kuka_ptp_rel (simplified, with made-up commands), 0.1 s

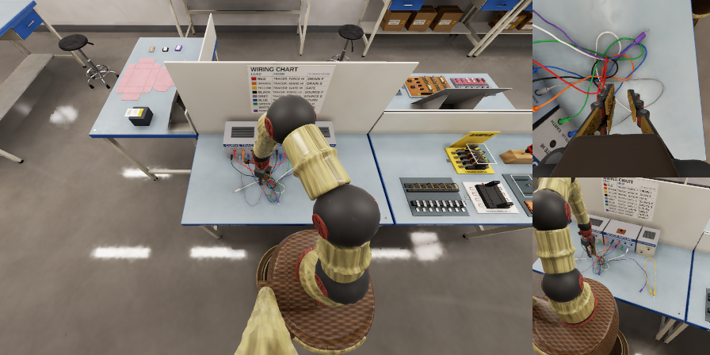R joints -24 29 44 86 0 20 132, 510 214 110, 0 0 -100, -95 32 0, 26. Torso joints 413. Base. Head 0 63. Camera 42 195 1084, 45 0 -89, 0 -100 0

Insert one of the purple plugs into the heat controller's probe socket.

PTP_REL {A1 0.94, A2 -1.00, A3 1.07, A4 1.65, A5 0.16, A6 -1.77, A7 7.78}
